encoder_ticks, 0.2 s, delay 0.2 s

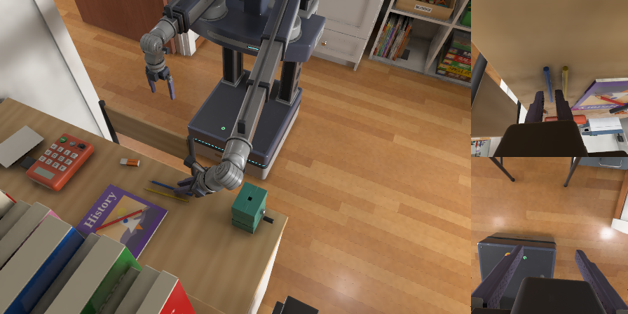R joints 1 2 12 0 -90 -1, 465 -178 709, 0 0 -100, 0 -100 0, 80. L joints 10 198 193 45 -94 87, 844 138 778, 6 -71 -71, 100 9 0, 17. Torso joints 458. Camera 1251 530 1729, -51 -25 -82, -43 90 0
2060,2,12,2048,1024,2036,80,2160,198,193,2559,984,3033,17,458

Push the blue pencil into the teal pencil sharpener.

2060,2,12,2048,1024,2036,80,2147,198,193,2507,996,3041,17,458
